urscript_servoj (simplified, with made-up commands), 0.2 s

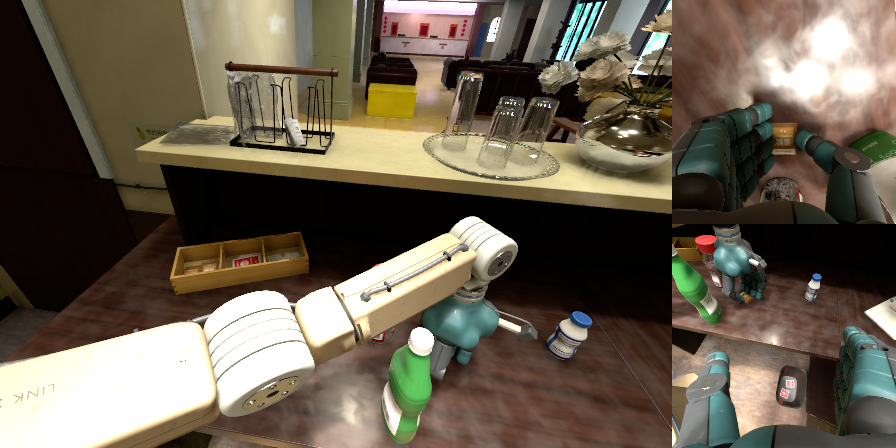R joints 27 73 113 91 -66 75, 591 -307 950, 56 50 -66, 71 -71 6, 156, tips 0 -96 181, 43 93 184, 14 93 184, -14 93 184, -43 93 184. L joints 84 0 29 13 -101 33, 718 24 787, 1 0 -100, -98 -21 0, 31, tips 0 30 180, 43 -27 184, 14 -27 184, -14 -27 184, -43 -27 184. Torso joints 334. Camera 320 -49 1317, 62 55 -56, 68 -73 3
right: servoj([0.4693, 1.2804, 1.9661, 1.5956, -1.1493, 1.3174])
right: rq_move(0)
right: set_thumb([0.000, -0.096, 0.181])
right: set_index([0.043, 0.093, 0.184])
right: set_middle([0.014, 0.093, 0.184])
right: set_ring([-0.014, 0.093, 0.184])
right: set_little([-0.043, 0.093, 0.184])
left: servoj([1.4594, 0.0047, 0.5025, 0.2301, -1.7633, 0.5821])
left: rq_move(205)
left: set_thumb([0.000, 0.030, 0.180])
left: set_index([0.043, -0.027, 0.184])
left: set_middle([0.014, -0.027, 0.184])
left: set_ring([-0.014, -0.027, 0.184])
left: set_little([-0.043, -0.027, 0.184])
set_torso([0.334])

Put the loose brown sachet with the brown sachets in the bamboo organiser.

right: servoj([0.4670, 1.2807, 1.9672, 1.5955, -1.1476, 1.3173])
left: rq_move(207)
left: set_thumb([0.000, 0.028, 0.180])
left: set_index([0.043, -0.024, 0.184])
left: set_middle([0.014, -0.024, 0.184])
left: set_ring([-0.014, -0.024, 0.184])
left: set_little([-0.043, -0.024, 0.184])
